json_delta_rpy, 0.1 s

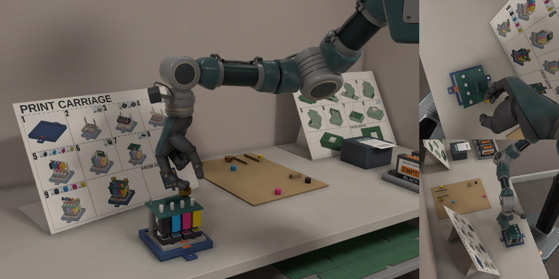R 462 -64 127, -60 -2 -80, 80 3 -60, 30, tips 15 24 124, 24 69 125, 6 69 125, -10 40 66, -21 39 60. Base. Camera 53 692 445, 42 -87 -26, -90 -44 1

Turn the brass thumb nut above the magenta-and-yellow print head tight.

{"arm": {"position": {"x": 1.5, "y": 3.0, "z": 0.1}, "rotation": {"roll": 0.0, "pitch": -0.1, "yaw": -11.9}, "grip": 0.37}}
